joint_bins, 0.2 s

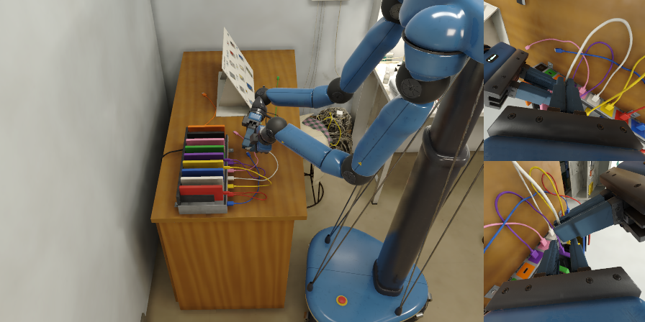R joints 13 16 63 62 -85 -22, 547 -121 880, 19 86 -47, -9 49 87, 23. L joints -35 9 85 7 -59 49, 514 -111 879, 41 -41 -82, -16 85 -50, 6. Torso joints 762. Base. Camera 342 1067 1915, 13 -72 -68, -99 -17 -1

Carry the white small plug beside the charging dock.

130 127 130 128 126 128 63 128 128 128 128 128 128 0 128 128 128 128
